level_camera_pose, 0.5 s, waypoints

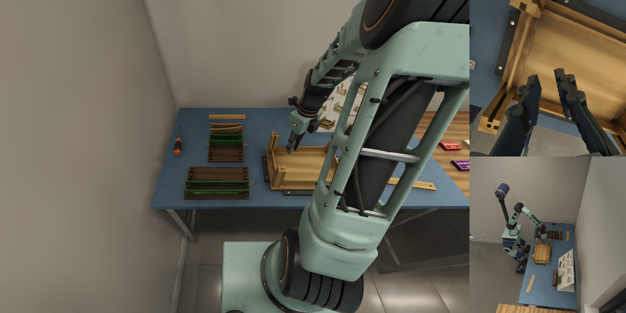R 232 545 462, 0 100 1, 80 -1 59, 23. Base. Head 0 53. Camera 688, 0 79 61, 100 0 0
R558636366500600501580499559023 B500500500 E500500

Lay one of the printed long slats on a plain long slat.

R515638352499600501534500594023
